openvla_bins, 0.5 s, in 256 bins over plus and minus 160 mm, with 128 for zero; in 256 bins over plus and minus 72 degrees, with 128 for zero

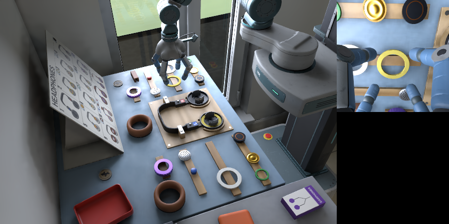R 15 -153 1191, 6 71 70, -44 65 -62, 82, tips 0 -51 158, 51 0 157, 0 50 157, -51 0 157. Camera 768, -5 -71 -70

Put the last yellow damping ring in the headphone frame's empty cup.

129 143 142 128 128 128 131 128 128 128 128 128 128 128 128 128 128 128 128
